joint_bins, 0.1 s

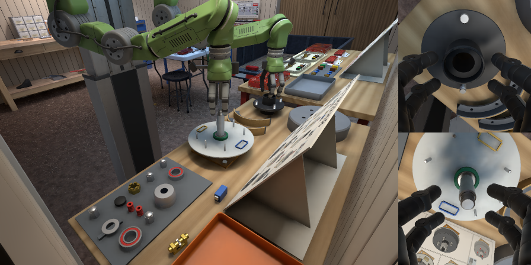R joints -23 -9 69 51 124 143 27, 485 -26 165, 0 0 -100, -49 87 0, 51, tips 18 -34 147, 18 33 146, -18 33 147, -18 -34 146. L joints 19 -7 60 49 135 127 -106, 499 345 95, 0 0 -100, 74 -67 0, 60, tips 18 38 147, 18 -38 147, -18 -38 147, -18 38 147. Torso joints 781. Base. Camera 828 -533 450, -55 65 -53, 78 63 -5

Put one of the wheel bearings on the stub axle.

137 116 141 130 123 134 117 104 128 128 128 128 128 128 128 128 128 128 128 128 128 128 128 128 128 128 128 122 128 128 128 128 128 128 128 128 128 128 128 128 128 128 128 128
